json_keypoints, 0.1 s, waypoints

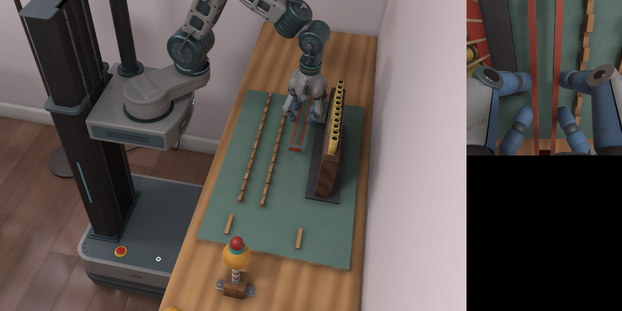R 534 42 909, 0 0 -100, -68 73 0, 48, tips 0 -32 157, 35 0 158, 0 35 157, -32 0 158. Base. Camera 552 -1054 1877, -14 67 -73, 98 21 1
{"arm": {"points": [533.8, 42.6, 1029.1, 557.4, 17.5, 909.2, 510.8, 67.4, 909.0], "thumb": [0.0, -31.9, 157.4], "index": [35.3, 0.0, 157.9], "middle": [0.0, 35.4, 157.3], "ring": [-32.4, 0.0, 157.7]}, "base": [0.0, 0.0, 0.000]}

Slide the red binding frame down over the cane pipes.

{"arm": {"points": [532.8, 39.4, 1059.7, 551.2, 19.3, 939.8, 514.6, 59.4, 939.7], "thumb": [0.0, -27.7, 155.9], "index": [26.8, 0.0, 155.7], "middle": [0.0, 26.8, 154.7], "ring": [-26.4, 0.0, 155.6]}, "base": [0.2, 0.0, 0.000]}
